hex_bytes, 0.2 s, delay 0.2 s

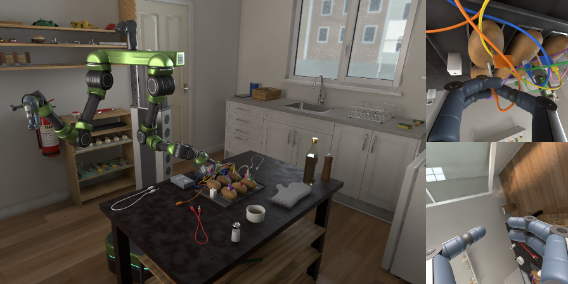R -750 326 1149, 37 52 -77, -17 85 50, 34, tips 0 -26 129, 12 24 131, -12 25 131. L 31 687 1470, 70 67 -24, 52 -25 81, 0, tips 0 6 128, 12 0 127, -12 -14 132. Base. Camera 1549, 1 32 95, 100 -2 0

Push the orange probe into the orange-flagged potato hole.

800800800800800800BBA80080080080080080080080080081A7F87FF800800800FFF800800800800800800800800800800800800
